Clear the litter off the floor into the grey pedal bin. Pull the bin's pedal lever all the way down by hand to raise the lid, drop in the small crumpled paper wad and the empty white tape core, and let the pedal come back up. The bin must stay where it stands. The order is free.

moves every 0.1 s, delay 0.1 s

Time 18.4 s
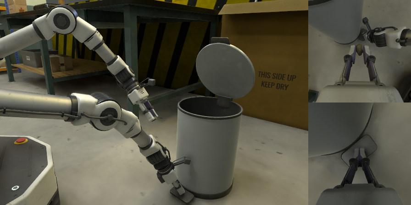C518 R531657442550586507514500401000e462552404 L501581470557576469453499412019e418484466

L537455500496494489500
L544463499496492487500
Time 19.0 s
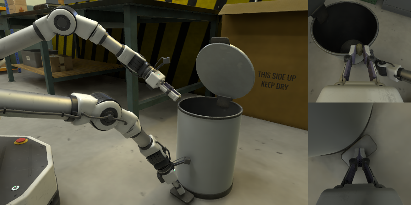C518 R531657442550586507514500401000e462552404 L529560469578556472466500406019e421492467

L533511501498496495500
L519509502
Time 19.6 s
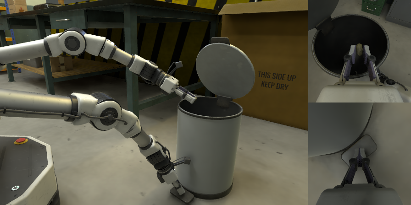C518 R531657442550586507514500401000e462552404 L541563470583549474470500405019e425505469

L498500500500500500540
L498500499500500500540
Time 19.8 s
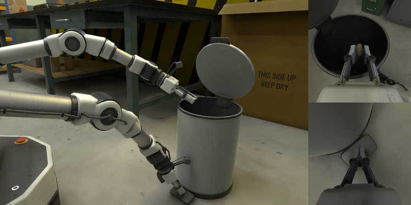C518 R531657442550586507514500401000e462552404 L541563470583549474470501405019e425505469

L499500499500500500540
L499499499500500500540
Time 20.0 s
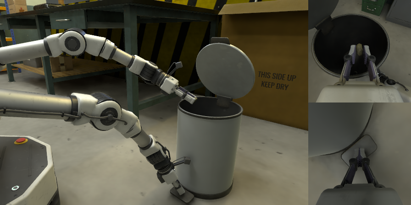C518 R531657442550586507514500401000e462552404 L541563470583549474470500405019e425505469

L499499500500500500540
L498499500500500500537
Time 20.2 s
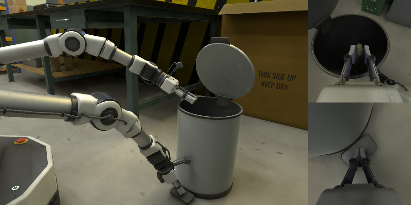C518 R531657442550586507514500401000e462552404 L541563470583549474470500405026e425505469

hold
hold
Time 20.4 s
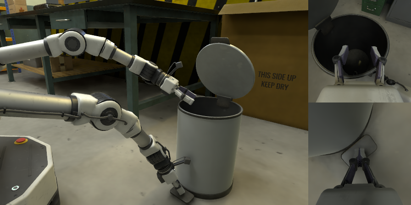C518 R531657442550586507514500401000e462552404 L541563470583549474470500405063e425505469

L496499500
L490497500
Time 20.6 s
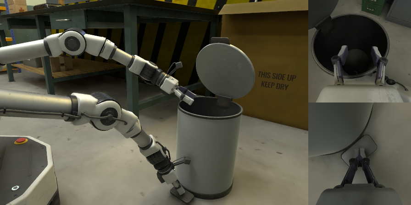C518 R531657442550586507514500401000e462552404 L541563470583549474470500405062e424504469

R500497499 L480494502
R500489499 L467492506
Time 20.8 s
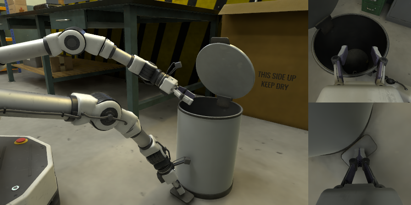C518 R531657442550586507514500401000e462552404 L540563470583549474470500405062e424503469

R499481499 L457491511
R499476500 L451489517
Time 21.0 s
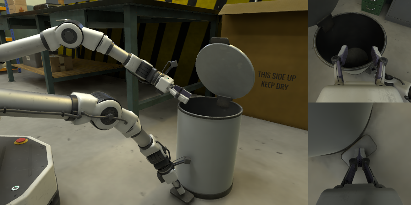C518 R531656442550587507514500401000e463550404 L534562471583549474470500405062e422496468

R499476500 L452490522
R499474500 L456492525
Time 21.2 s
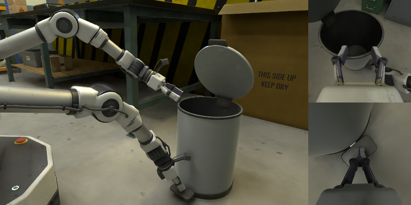C518 R531651442550586507514500401000e464544405 L525560474583549475471501404062e419486467

R499476499 L462494525
R499484499 L470496522
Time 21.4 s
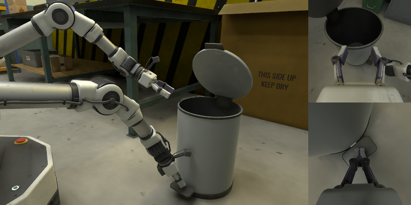C518 R531645442550586507514500401000e464536406 L514558480583549475471501404062e413478471

L479498516
L489498509
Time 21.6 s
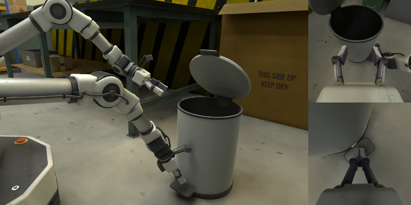C518 R531643442550586507514500401000e464535406 L510557483583549475470501404062e412476473

hold
L499499500
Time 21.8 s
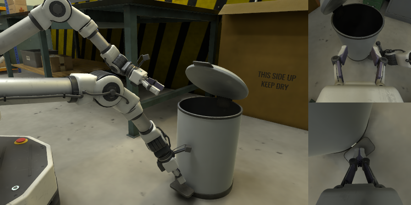C518 R531643442550586507514500401000e464535406 L507557485583549474470500405062e411475475

hold
hold
